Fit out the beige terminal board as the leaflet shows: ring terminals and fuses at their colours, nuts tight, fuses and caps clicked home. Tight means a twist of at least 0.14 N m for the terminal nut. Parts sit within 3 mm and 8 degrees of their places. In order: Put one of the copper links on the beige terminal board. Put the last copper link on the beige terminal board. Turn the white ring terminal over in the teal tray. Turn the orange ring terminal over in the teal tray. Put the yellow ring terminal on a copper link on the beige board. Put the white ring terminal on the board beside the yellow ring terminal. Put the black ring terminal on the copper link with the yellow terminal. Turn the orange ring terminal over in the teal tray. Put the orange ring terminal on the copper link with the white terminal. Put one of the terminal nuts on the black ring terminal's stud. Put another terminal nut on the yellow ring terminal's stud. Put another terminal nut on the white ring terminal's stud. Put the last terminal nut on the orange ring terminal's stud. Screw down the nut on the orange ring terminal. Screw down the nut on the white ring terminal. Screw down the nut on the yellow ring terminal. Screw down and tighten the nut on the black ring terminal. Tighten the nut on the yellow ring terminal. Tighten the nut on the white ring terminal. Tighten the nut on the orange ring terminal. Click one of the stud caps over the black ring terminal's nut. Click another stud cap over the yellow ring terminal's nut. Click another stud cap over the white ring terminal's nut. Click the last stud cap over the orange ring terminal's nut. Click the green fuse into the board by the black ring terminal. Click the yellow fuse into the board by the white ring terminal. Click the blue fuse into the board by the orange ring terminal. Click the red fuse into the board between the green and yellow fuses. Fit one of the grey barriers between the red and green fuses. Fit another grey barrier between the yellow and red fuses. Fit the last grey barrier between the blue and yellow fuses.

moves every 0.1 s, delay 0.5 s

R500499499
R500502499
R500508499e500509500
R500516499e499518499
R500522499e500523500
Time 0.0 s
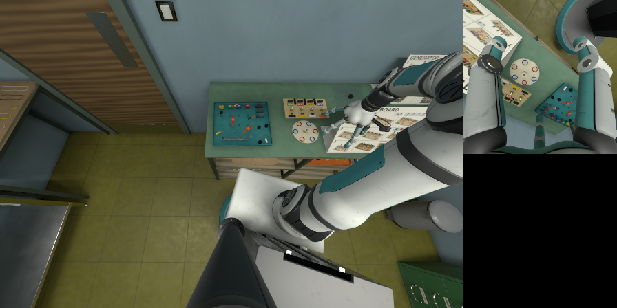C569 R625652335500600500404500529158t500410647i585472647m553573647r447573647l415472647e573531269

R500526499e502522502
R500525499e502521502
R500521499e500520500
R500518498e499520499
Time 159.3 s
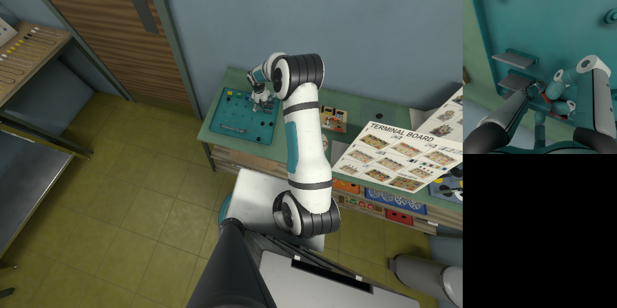C569 R552702405532594507450511586021t500501646i525492608m516522608r484522608l474492608e543576324

hold
hold
hold
hold
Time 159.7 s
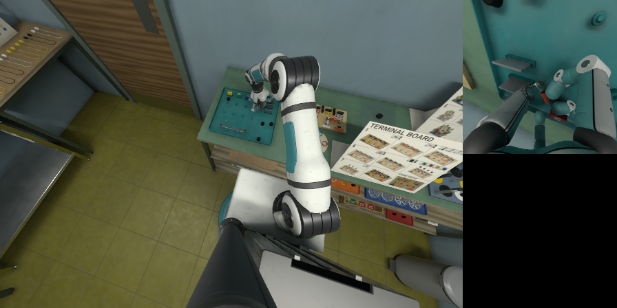C569 R551701404534594503455514588020t500500646i525492608m516522608r484522608l474492608e542578325

hold
R500501496500503499500t500495503
R500501495500506497500
R499501492502513496500
R498501490505519497500
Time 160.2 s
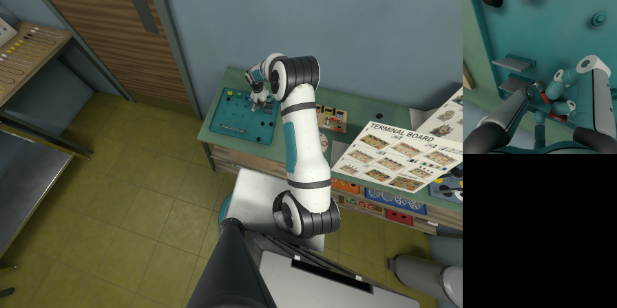C569 R551701404534594502455514588020t500500646i525492608m516522608r484522608l474492608e542578325

R498501488507515502500t500496502
R499501487507507508500
R501501487507500511500
R501501489505494511500
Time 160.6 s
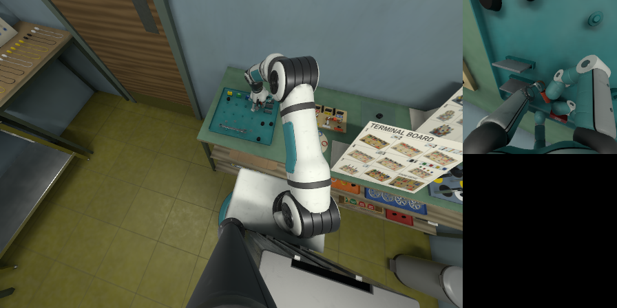C569 R551701404536593501459515590020t500500647i525492608m516522608r484522608l474492608e542578325

R500500489500483507500
R498501489495474501500
R497501489493470498500
R497501488492471496500t500495503
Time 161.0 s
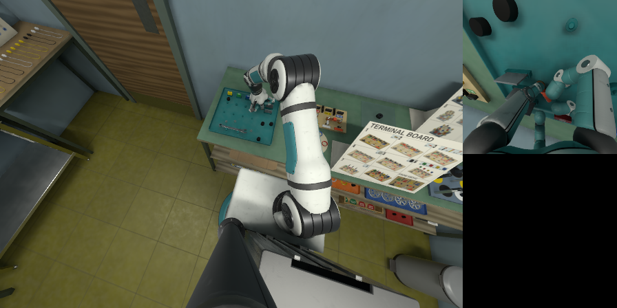C569 R550701400534594503477505597020t500500646i525492608m516522608r484522608l474492608e542574323

R497501487492475493500
R496501487494479490500
R494502486498482490500t500494503
R493502484501486492500t500494503
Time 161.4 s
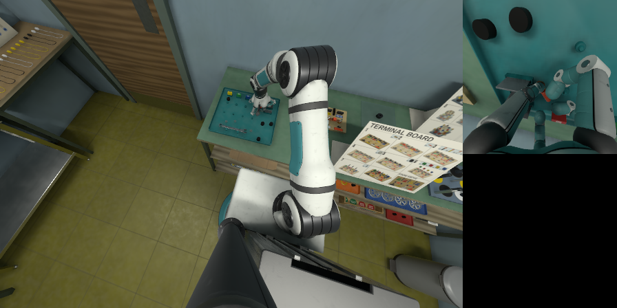C569 R549701397523597510456501590020t500500646i525492608m516522608r484522608l474492608e545568320

R495502484505499496500
R497502485508512500500t500496501
R498502486504517504500t500499500
R499502486498515507500t500498500
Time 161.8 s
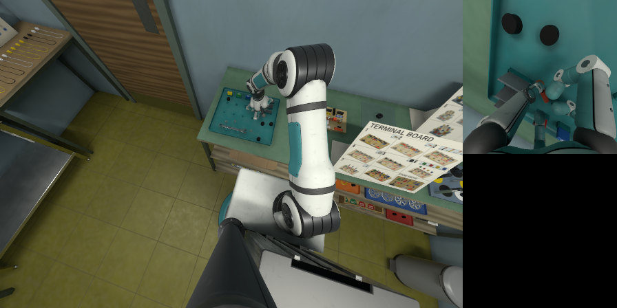C569 R548701392529595510427516566021t500499648i525492608m516522608r484522608l474492608e542566318

R499501488495513509500t500499500
R499501489494511511500t500499500
R499501490495507514500
R499501491496504515500
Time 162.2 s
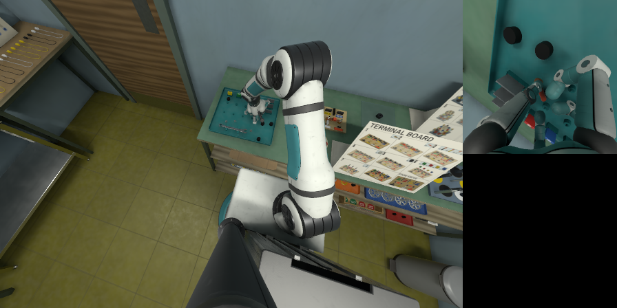C569 R546701387535592517426516565023t500496649i525492608m516522608r484522608l474492608e538563316

R498500491499511512500t500498501
R496501491501521507500
R494501491500526505500
R493501491498527505500t500498501
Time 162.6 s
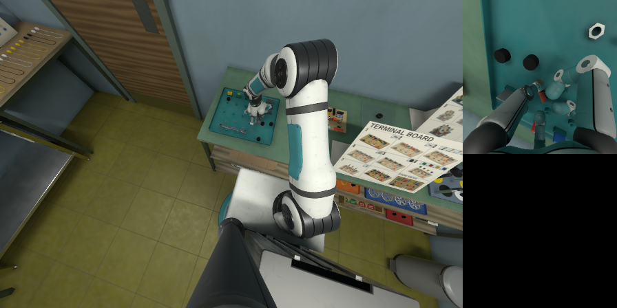C569 R544701383526596506438512578021t500499647i525492608m516522608r484522608l474492608e541562315

R493501491499525506500
R493501492501524508500
R493500493502526506500t500496503
R492500494501530503500t500495503
